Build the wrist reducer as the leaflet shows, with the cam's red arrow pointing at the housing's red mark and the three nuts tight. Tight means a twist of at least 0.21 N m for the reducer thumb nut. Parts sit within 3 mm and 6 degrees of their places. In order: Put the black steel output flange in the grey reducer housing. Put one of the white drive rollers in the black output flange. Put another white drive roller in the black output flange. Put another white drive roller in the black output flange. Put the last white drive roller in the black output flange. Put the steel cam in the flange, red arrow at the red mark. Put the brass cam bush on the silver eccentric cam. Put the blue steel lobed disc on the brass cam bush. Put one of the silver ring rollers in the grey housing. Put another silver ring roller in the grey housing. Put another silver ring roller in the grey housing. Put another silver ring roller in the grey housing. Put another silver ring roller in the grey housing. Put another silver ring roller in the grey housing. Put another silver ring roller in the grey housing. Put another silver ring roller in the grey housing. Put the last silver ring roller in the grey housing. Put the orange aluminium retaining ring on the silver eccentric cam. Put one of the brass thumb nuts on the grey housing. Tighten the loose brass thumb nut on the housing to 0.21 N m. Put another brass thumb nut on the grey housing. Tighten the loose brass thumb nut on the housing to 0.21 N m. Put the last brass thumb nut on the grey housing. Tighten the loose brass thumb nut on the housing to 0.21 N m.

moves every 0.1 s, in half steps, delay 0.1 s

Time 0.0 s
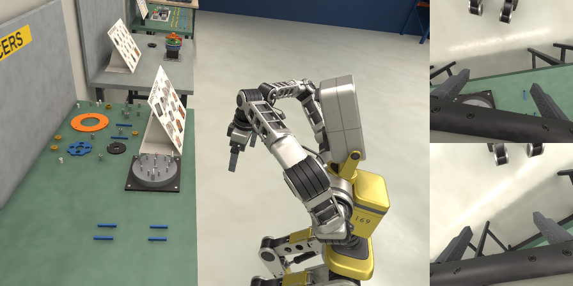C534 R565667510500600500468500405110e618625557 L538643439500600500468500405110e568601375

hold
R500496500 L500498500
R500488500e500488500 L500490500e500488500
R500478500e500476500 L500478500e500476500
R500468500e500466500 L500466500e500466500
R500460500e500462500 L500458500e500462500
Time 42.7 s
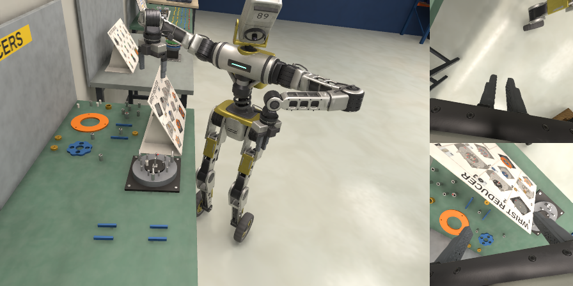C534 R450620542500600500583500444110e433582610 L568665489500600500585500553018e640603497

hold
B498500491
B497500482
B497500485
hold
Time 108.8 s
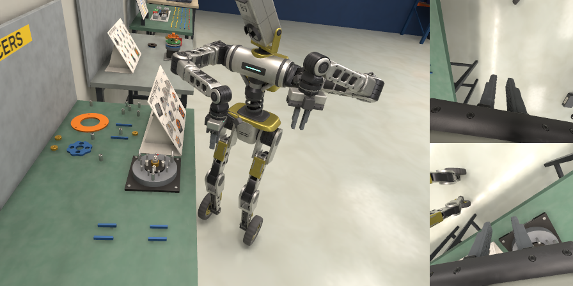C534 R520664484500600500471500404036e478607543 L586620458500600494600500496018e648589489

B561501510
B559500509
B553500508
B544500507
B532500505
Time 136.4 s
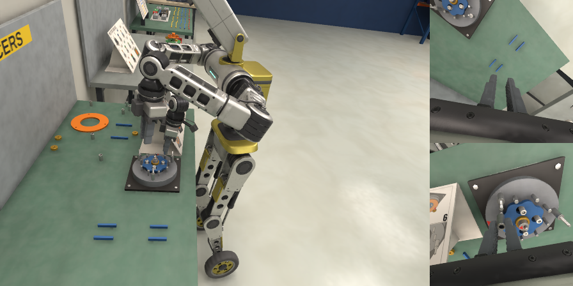C534 R472681493480598499508500400014e449601552 L468620420490599493554500416018e540594417

hold
R500506498
R499512496
R499514496
R500512498
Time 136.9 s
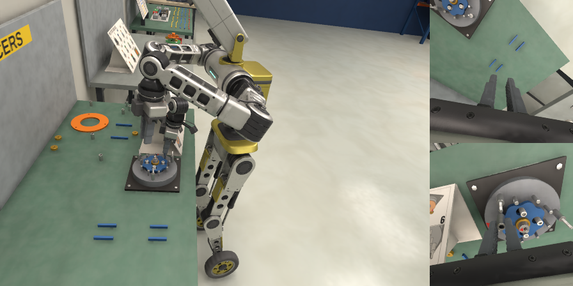C534 R472683493480598499508500400014e449602552 L468620420490599493554500416018e540594417

R502518500
R500526500
R500528500
R500524500
R500514500
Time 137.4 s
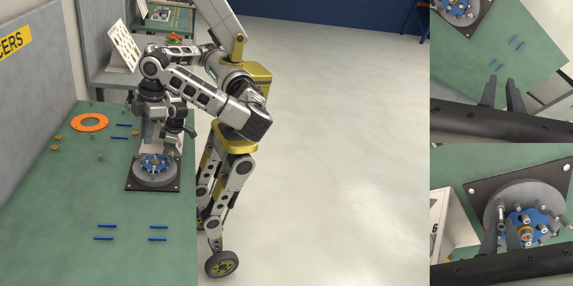C534 R472689493480598499508500400014e450605551 L468620420490599493554500416018e540594417

hold
hold
R500500500500500500510
R500500500500500500506
R500496500
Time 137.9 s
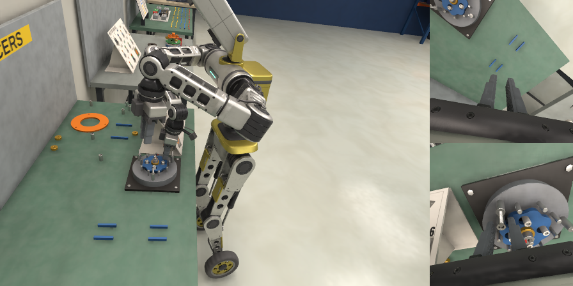C534 R472690493480598499508500400024e450606550 L468620420490599493554500416018e540594417

R500470500
R496442499
R476432498500498498500
R450436496501496494500
R424448492501494492500
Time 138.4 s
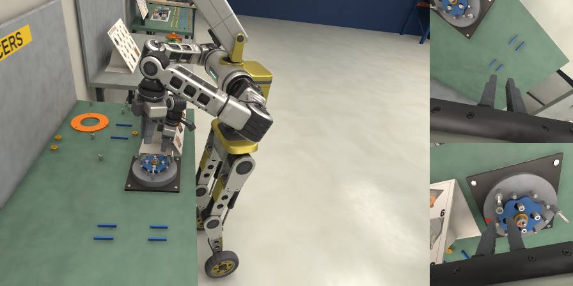C534 R469678493481598498509500400020e449601553 L468620420490599493554500416018e540594417

R407462489502494490500
R400468490502494490500
R400468494502494490500
R402470506500492490500
R403476522500492490500
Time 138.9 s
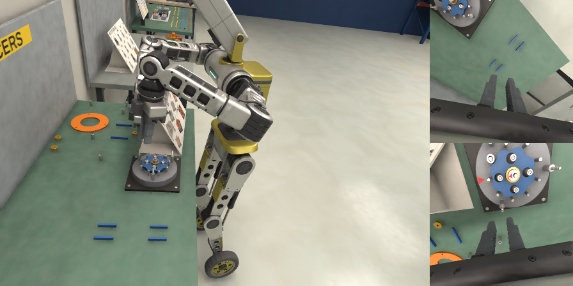C534 R444667490490600499515500401020e444600561 L468620420490599493554500416018e540594417

R409482546502492488500
R421488564504492488500
R432494580504492490500
R441498590503492492500
R446500592502492490500
